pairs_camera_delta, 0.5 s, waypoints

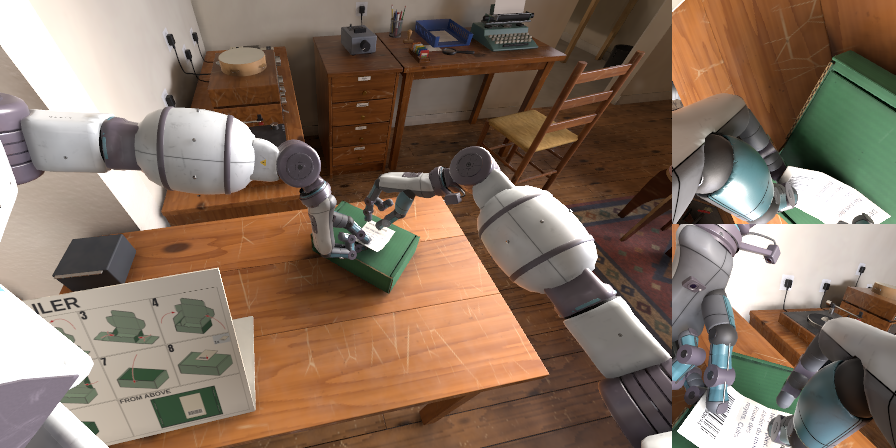R 100 -12 750, -39 71 59, -76 -61 23, 3, tips 22 42 153, 24 75 155, 9 55 93. L 63 44 701, 83 25 49, 33 -94 -7, 0, tips 22 -50 153, 25 -66 154, 9 -56 79. Base. Head 29 49. Camera 1437, 0 -66 -75

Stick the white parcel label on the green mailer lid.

R: position x=-2 y=+17 z=+15 rotation rx=+0.1 ry=-0.2 rz=-0.5 grip=-1 thumb thumb_x=+0 thumb_y=-1 thumb_z=+0 index index_x=+0 index_y=+0 index_z=+0 middle middle_x=+0 middle_y=+0 middle_z=+0 | L: position x=+0 y=+0 z=+0 rotation rx=-0.1 ry=+0.3 rz=+0.0 thumb thumb_x=+2 thumb_y=-8 thumb_z=-2 index index_x=+1 index_y=+8 index_z=-3 middle middle_x=+0 middle_y=+0 middle_z=+0 | base forward=+0 left=+0 turn_left=+0.0 | head pan=-0.2 tilt=-0.1
